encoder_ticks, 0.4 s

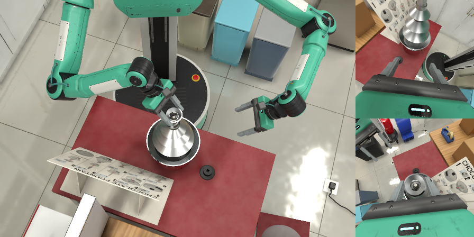R joints 54 17 -49 117 -130 92 19, 553 36 386, 38 49 -78, 80 -60 1, 57. L joints 42 59 -41 101 -71 76 -63, 552 273 297, -2 -72 -70, -100 2 0, 85. Torso joints 787. Camera 1126 -9 1683, -40 4 -92, 6 100 2
2664,2247,1495,3376,574,3096,2268,57,2522,2724,1582,3199,1240,2918,1327,85,787

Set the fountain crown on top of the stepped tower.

2648,2254,1487,3377,562,3080,2263,46,2522,2724,1582,3199,1240,2918,1327,85,787
